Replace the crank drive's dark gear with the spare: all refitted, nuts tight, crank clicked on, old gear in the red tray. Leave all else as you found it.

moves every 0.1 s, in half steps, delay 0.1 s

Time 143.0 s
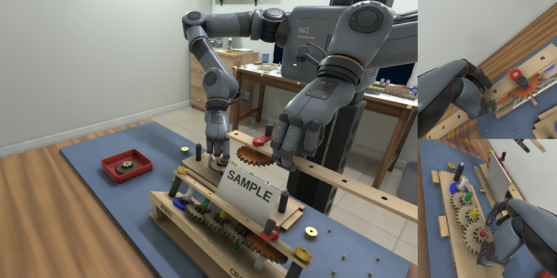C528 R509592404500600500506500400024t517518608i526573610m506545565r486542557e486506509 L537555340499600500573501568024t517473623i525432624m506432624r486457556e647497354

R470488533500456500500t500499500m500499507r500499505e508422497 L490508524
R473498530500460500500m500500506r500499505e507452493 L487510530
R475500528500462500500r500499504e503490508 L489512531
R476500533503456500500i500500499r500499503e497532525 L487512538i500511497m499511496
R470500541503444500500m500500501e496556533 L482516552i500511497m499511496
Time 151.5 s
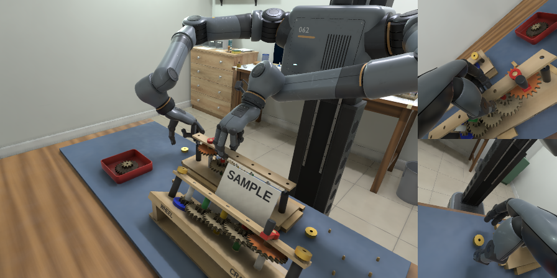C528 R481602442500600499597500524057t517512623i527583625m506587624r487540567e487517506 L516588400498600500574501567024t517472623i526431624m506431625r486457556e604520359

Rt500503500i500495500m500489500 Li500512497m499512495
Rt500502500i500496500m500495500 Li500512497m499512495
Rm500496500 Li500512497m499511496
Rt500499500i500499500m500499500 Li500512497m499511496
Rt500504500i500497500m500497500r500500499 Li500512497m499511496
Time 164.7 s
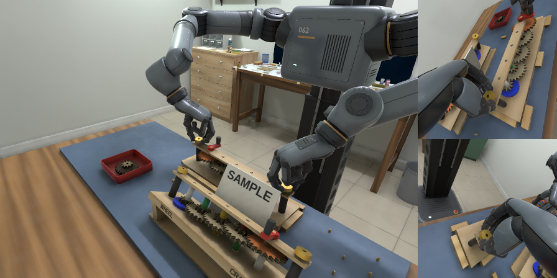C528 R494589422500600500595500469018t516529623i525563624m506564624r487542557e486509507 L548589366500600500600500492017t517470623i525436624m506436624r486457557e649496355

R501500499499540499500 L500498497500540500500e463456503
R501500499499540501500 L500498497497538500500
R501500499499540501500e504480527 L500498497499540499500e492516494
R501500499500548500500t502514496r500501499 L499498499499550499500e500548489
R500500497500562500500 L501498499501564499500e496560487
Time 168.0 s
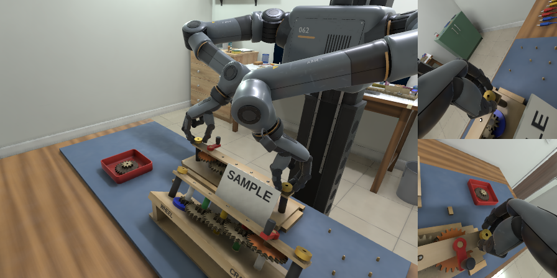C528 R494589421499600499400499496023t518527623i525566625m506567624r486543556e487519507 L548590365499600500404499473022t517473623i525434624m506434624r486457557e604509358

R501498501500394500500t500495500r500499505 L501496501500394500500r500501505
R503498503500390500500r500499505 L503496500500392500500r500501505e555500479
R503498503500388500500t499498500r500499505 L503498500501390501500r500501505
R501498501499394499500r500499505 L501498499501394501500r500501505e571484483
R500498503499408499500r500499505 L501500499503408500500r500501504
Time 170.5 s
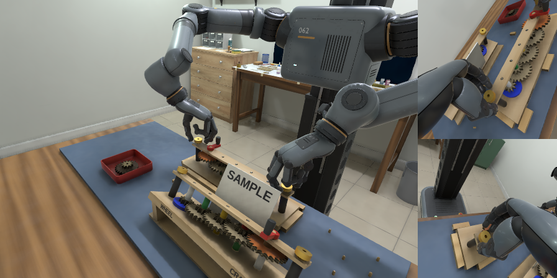C528 R494589422500600499599500510032t517522623i526571625m506571624r487541567e487509493 L548589366501600500594499533032t517478623i526429624m506429624r487460567e651505354

R497500500501392501500e515506425 L497500500499392501500
R500502500501392501500 L497502500499392499500
R499502499501392501500e515498448 L497502500500392500500
R500502500501398501500 L499502501499398499500
R500500500500430503500 L500502503499430496500e435524503
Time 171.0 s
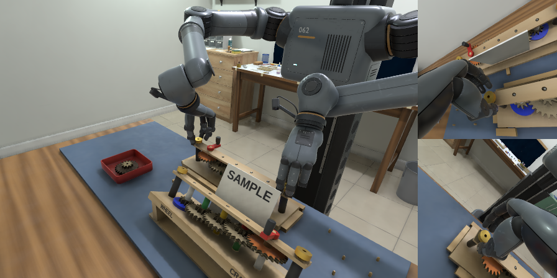C528 R494589422501600500545500589032t517522623i526571625m506571624r487541567e491509478 L547589365498600501523499597032t517478623i526429624m506429624r487460567e632517352

R500500500500468503500 L500500503500468497500
R501500501501490501500 L500500503499490499500
hold
hold
L500500500501500499500
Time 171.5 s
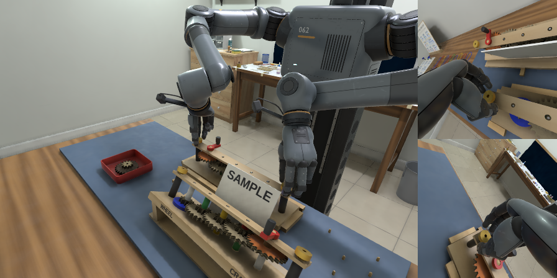C528 R494589422500600500523500597032t517522623i526571625m506571624r487541567e491509478 L547589366499600500500500600032t517478623i526429624m506429624r487460567e627518353

hold
R500500500
Rt500503500i500497500m500498500 Lt500498500i500502500m500503500
R499500499t500508500i500495500m500492500 Lt500492500i499507500m500508500
R497500497499500501500t500510500m500490500 L499498501t500499500i500500501m500501500
Rt500504500i500495500m500495500 Lt500494499i500502500m500502499r500500499
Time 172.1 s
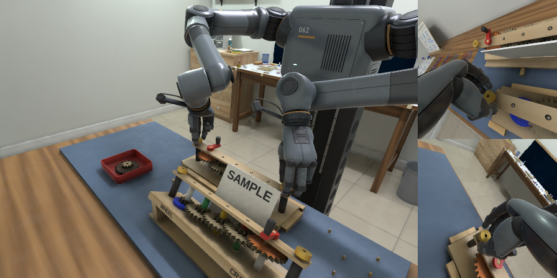C528 R493589422500600500523500597024t517526623i525568625m506567625r487541567e491509477 L547589366500600501500499600024t517474623i525433624m506433625r487460567e627518353

Rt500497500i500495500m500499500 Lt500498500i500503500m500504500r500500501
Rt501501500i500499500m500498500 Lt500497500i499506499m500504500r500500501
R500500500500508500500t501508498i500498499m500496498r500500499 L500500500500508500500t500503500i500505500m500499500
R500500500500546500500t501513497i500496498m500494497r500500497 L501500501500548500500t500498500i500501500m500502499
R500500500500586500500t501510498m500494498e492504520 L501500501500588500500t500492498i500502499m500504498r500500497e575468496
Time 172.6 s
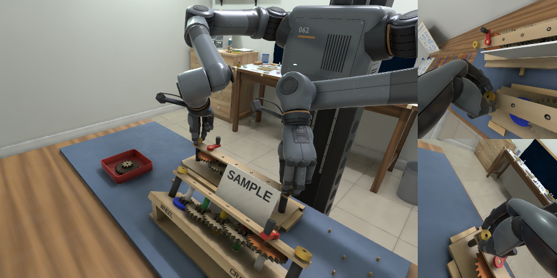C528 R493589421500600500529500596020t517528624i525565625m506564625r487541566e491510478 L547589366500600501507499600022t517473623i525436625m506434625r487460567e630517352

R500500500500606500500t502510498i500495499m500494498r500500497 L504500501500606500500t501486497i500505498m500507498
R501498501499610499500t502512497i500495499m500493498r500500497e485496550 L504498501500610503500t501485496i499507498m500507498r500500497e593454508
R501500501499610499500t502513496i499493498r500500497 L503498500500612503500t501487496r500500497
R500500500499608499500t502515496m500492497r500500497 L503498500500608500500t500487496m500508497r500500497
R500498500499596499500r500500497 L503498500500596500500r500500497
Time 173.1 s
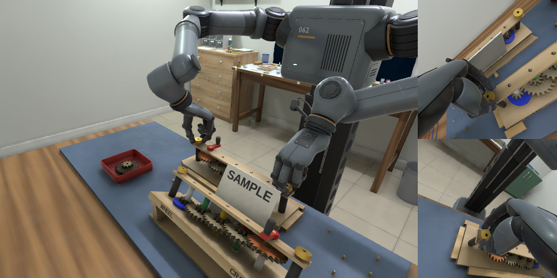C528 R493589422499600500596501528018t516529623i525564624m506563624r487541561e487509493 L548589366501600500587500549017t518470623i525436624m506436624r487460563e651506354

R500498500499582499500m500493497e494480565 L501498499501584501500r500500497e513480507
R501500499499572499500r500501498 L501498499501574501500e486446503
R501498499500558500500t502513496r500501498 L501498499501560501500r500499497
R501498499500546500500t502515495 L500496497500546500500
R501500499497542500500t501510497i500496499m500495498r500501499 L499498496500540500500
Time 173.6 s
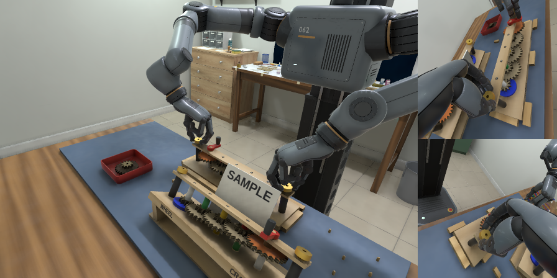C528 R493589421500600500592500461018t517529623i525564624m506563624r487542557e486505507 L548589366500600500598500482017t517470623i525437624m506436624r487459559e647493355

R501498499497540500500 L499498496500540500500r500499498e475482500
R501500501500540500500r500501499 L499498499499540499500
R500500500500552500500e507474533 L500498500499552499500e500548489
R499500499500566500500 L499498499500568500500e491566486
R497500500500574500500t502512497i500495499 L500498500503576500500
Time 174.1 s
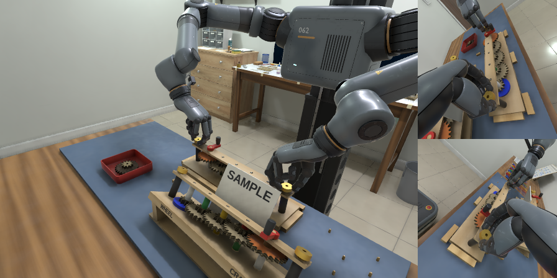C528 R493589421499600500566500425018t516529623i525564624m506563624r486543556e488499516 L548589365500600499582500443017t517470623i525437624m506436624r487458556e643499353

R499500501499564501500t502514497i500494499m500494498e513454518 L499498501503566500500
R497500500499548501500t502515496i499493498m500493497 L499498501500550500500
R499500499499542499500 L499498501499542499500
R501500499499540499500e503506520 L499498501500540497500
R503500500500538500500t502513496i500495498m500494498 L499498501500540497500
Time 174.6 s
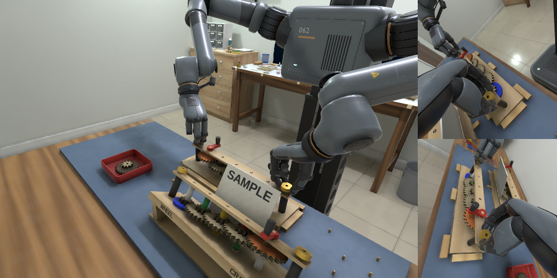C528 R493589421499600500521500402017t516529623i525564624m506563624r486543556e490492520 L548589365499600500543500410017t517471623i525437624m506437624r487458556e635506352

R500500500500546500500t502511497i500496499m500495498e500554540 L499498501500548500500
R500500500500560500500 L499498501500560500500e448512501
R499500499499570501500t503513497 L499498501499570499500
R499500499497580500500t503514497i500494499m500494498 L497498500499580499500
R499500499497596500500t503516496m500493498 L497498503499596499500e425514513
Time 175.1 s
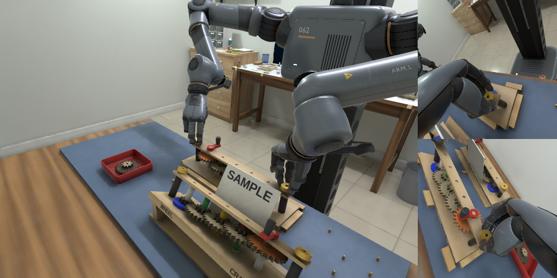C528 R493589421499600500468500405018t516529623i525564624m506563624r486543556e490505526 L548589365499600500491500400017t518471623i525437624m506437624r487458556e621510353

R497500497499606501500i499494498 L497498503499606499500t500485496m500506498r500499500e419500519
R497500497500610503500 L496500501499610499500
R499500499501610501500e486542410 L496500501499612499500e442498521
R499500499501610501500e491532401 L497500503499612499500
R499500499501590501500 L497500503499590499500
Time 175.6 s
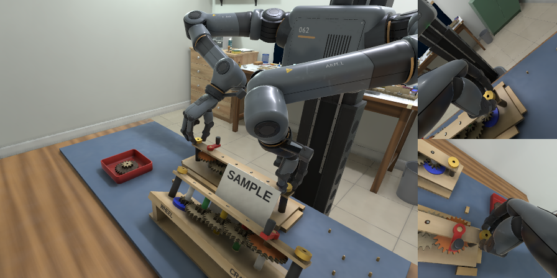C528 R493589421500600499403500475017t516529624i525564624m506563625r486543556e486516508 L548589365498600501412499453017t518470623i525436624m506436624r486457556e605509358

R499500499501546501500 L497498503499546499500
Lt499487496
R500500500503502500500
hold
L499500501
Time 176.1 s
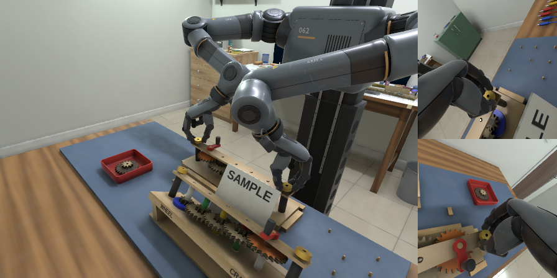C528 R493589421499600499400499506017t516529624i525564624m506563625r486543556e487518502 L548589365499600501402499482017t518470623i525436625m506436624r486457556e603509359

Rt502509498i500497499m500496498e500492494 Lt499493498i500504499m500504498
Rt500501500i500499500m500499500 Lt500499500i500501500m500501500
Rt500499500i500501500m500501500 Lt500501500i500499500m500499500
Rt500498500i500502500m500501500 Lt500502500i500499500m500499500
R499500499500478500500t500498500i500502500m500502500 L499498501497480500500t500502500i500498500m500498500
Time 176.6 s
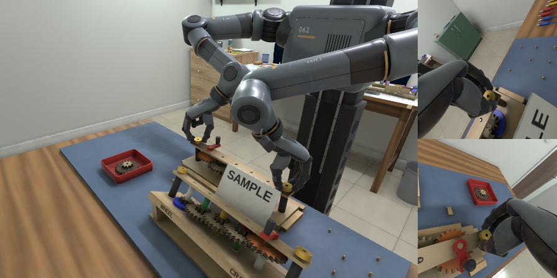C528 R493589421499600500400499506020t515528624i525565624m506564625r486543556e487517502 L548589365499600501402499482020t518471623i525434625m506434625r486457556e603509359

R499498499500436500500t500498500i500503500m500503500 L500498500499436499500t500503500i500498500m500498500
R500498503500404500500t501494499i501506500m500508499r500499503 L503498500500404500500t500505500i500495500m500495500r500501503e528502486
R501498504500392500500i500504500m500506499r500498506 L503498500500392500500t499505500i500495499r500501505
R503498503500390500500t501496500r500497507e514456585 L503496500500392500500r500501505
R503500503500390500500t501499500i500501500r500499506 L504498499501392499500i500499500r500501505
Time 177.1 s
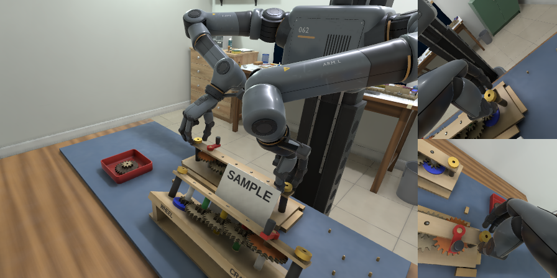C528 R493589421499600500421499439033t516522623i526571624m506572624r487541560e488509520 L547589366499600499438499422031t518477623i526428624m506429625r487458560e612510355

R501500501499398499500r500500505 L503500497503398500500r500501505
R499500501500410497500 L504500496501410501500r500501504
R500498500500420497500t500501500e504476504 L504500499500420500500r500501503e565474491
R499498501499434499500e501446476 L503500500500432500500
R499500501499450499500 L501500501501448501500
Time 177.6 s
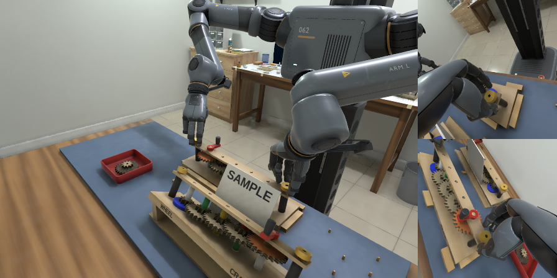C528 R494589421499600500495500400034t517522623i526571624m506572624r487540566e490498524 L548589365500600499519499402033t517477623i526428625m506429625r487460566e630506352

R494496500500460500500 L501500501501458501500
R496500501500462500500e501462465 L501500499500462500500
R497498500501462501500 L501500501500464500500e528482503
R501500501501460501500e493526496 L500500503501460501500
R501500501501446499500e487556501 L499498501500448500500
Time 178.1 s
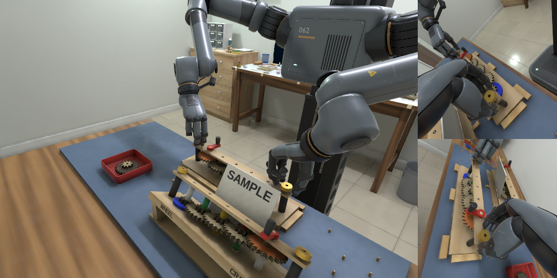C528 R493589421499600499534500406033t517522623i526571624m506572624r487540566e490492517 L548589366500600500555500417033t517478623i526428625m506429625r487460567e638502352

R500500503501430499500 L500500500499432499500
R503498500500426500500 L501500499499428501500
R504500499500438500500 L503500500500440503500e517454511
R501500499501452499500 L501498501499454501500
R499500501501458499500 L499498501500458500500
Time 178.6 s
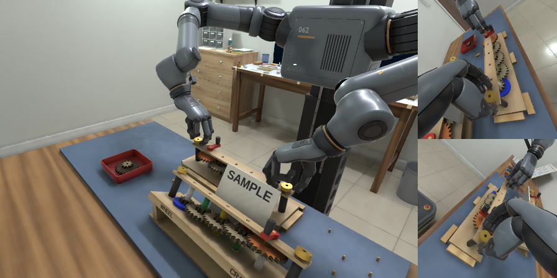C528 R494589421499600499580500440033t517522623i526571624m506572624r487541566e487503511 L548589365500600500591500460033t517478623i526428625m506429625r487460567e644492355

R499500501500458500500 L499500504501460501500e527518501
R500502500500458500500 L501502504501458501500
R501500499501448501500 L503502500500448500500
R500500500501438501500 L501500499500436500500
R499500499501432501500e501514439 L499500499499430501500
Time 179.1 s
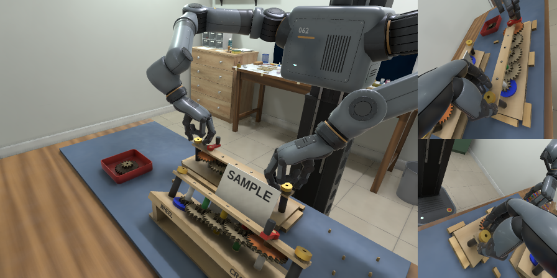C528 R494588421500600499598500480033t517522623i526571624m506572624r487540566e486508501 L548589366501600500600499502033t517478623i526428625m506429625r487460567e652501355

R497500500501418501500 L497500500499416501500
R497500500501402501500e511510424 L496500501499402501500
R500502500501394501500e514498421 L497500500500394500500
R500500497501392501500 L496500499500392500500
R499500499501392501500e518494445 L497502500500390500500e402538493
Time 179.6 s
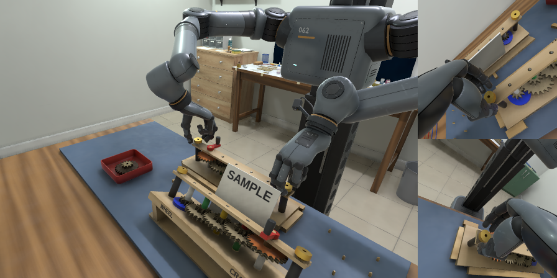C528 R493589421500600499579500562033t517522623i526571624m506572624r487540566e489510483 L548589366500600501563499578033t517478623i526428625m506429625r487460567e642512352

R499502501501394501500 L499502501499394499500
R499502501501424501500 L500500503497424497500
R500500500500462503500 L500500503499462496500
R501500499500486503500 L499500501500486497500
hold
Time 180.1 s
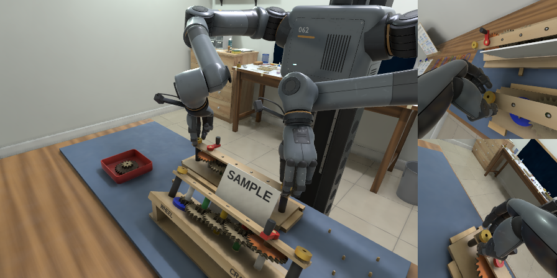C528 R493589421500600500523500597033t517522623i526571624m506572624r487540566e491509477 L547589366499600500501500600033t517478623i526428625m506429625r487460567e627519353

hold
R499500501
hold
hold
Rt500503500i500497500m500496500 L501500501t500497500i500505500m500505500
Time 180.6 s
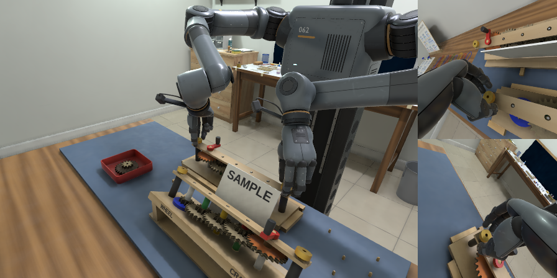C528 R493589421500600500523500597033t517522623i526571624m506572624r487540566e491509477 L547589366500600501500499600033t517478623i526428625m506429625r487460567e627519353

R500498500t500509500i499491500m500491500 Lt500491500i499510500
Rt500501500i500500501m500500501 Lt500490500i499505500m500505500
Rt501506499i500498499m500498499r500500499 Lt500497500i499506500m500505500
Rt500502500i500497500m500497500r500500501 Lt500503500i500501500m500506500
R500500500500508500500 L500500500500508500500t500496499i500505499m500503499
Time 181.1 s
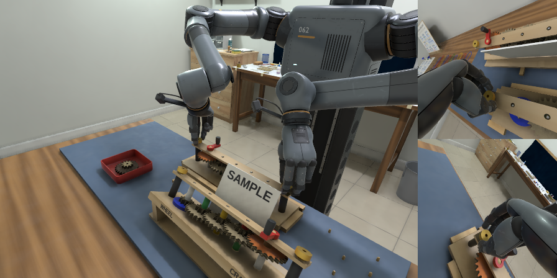C528 R493589421500600500523500597022t517528623i525566624m506567624r487540566e491509477 L547589366500600501500499600021t517473624i525435625m506435625r487460567e627519353

R501500501500546500500t500497501m500496501r500500501e496500507 L501500501500546500500t501489497i500506498m500504497r500500497
R500500503499588499500t500502500i500499500m500499500 L501498501500588500500t501487497
R501500501499606499500t501509498i500497499m500497498r500500498e486502537 L501498501500606503500r500500497e593458500
R500498500500608500500t501515496i500494498m500494497r500500497 L503498500500610503500t500488496i500505498m500505498r500500497
R500498500500610500500t502515496i500494498e483494562 L503496500500612500500t501486496i500506498r500500497
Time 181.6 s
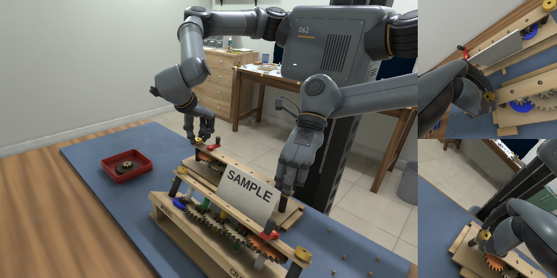C528 R493589422500600500583501556018t516529623i525564625m506564624r487541565e489510485 L548589366500600501568500573018t517471623i525437624m506435624r487460563e645511353

R501498501499608499500t502515496i499492498m500493498r500500497 L503498500500608500500i499507498m500506498r500500497
R501498501499596499500r500500497e489484574 L501498499500596503500r500500497e533454510
R503498500499582499500r500500497 L501496499501584501500t500487496
R501498499499574499500r500500497 L501496499501574501500r500499498
R500498500497560500500 L499498499501560501500
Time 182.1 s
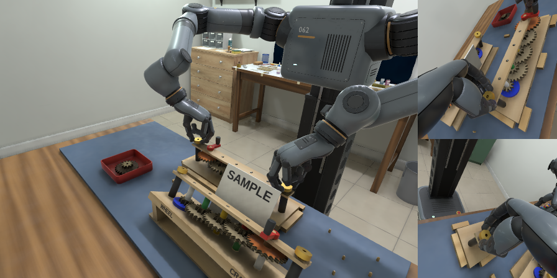C528 R493589422500600500597500474017t516529623i525564625m506563624r487541561e486506503 L548589367500600500600500496017t517470623i525437624m506435624r487460559e651499355

R500498500497546500500r500500497e503480540 L499496496500546500500
R501498499500540500500 L499496496499540501500r500499499
R501498499500540500500 L499498496499538501500e475482500
R500498500500540500500r500501498 L499496499499540499500e489514494
R500500500500552500500 L500498500500552497500r500499499e497548489
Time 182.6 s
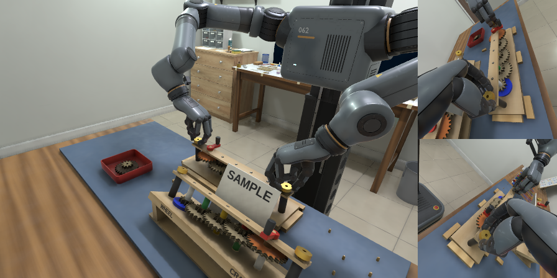C528 R493589422500600500578500438017t516529623i525563625m506563624r487541558e487502512 L548589366499600499591500458018t517470623i525437624m506435624r487458557e644492355

R500500500499568501500 L500498500501568499500
R500500500499574501500t503515496r500502499 L500498500503576500500
R497500500499562501500e511458514 L499496501501564501500
R497500500500548500500 L497496503500548500500
R497498500499542499500 L496498501500542497500
